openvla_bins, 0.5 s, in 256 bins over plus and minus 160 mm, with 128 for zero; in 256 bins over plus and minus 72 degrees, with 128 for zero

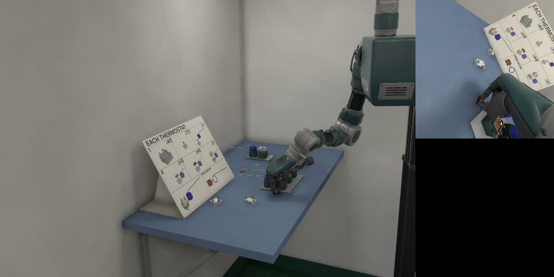R 261 192 1568, 2 89 47, -100 6 -6, 0, tips 15 39 124, 16 56 126, 6 44 67, -10 41 59, -21 41 54. Base. Camera 642, -5 -96 -27

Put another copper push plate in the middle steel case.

150 66 158 107 154 146 0 129 129 128 128 127 128 128 127 131 128 128 131 128 127 130 128 128 128
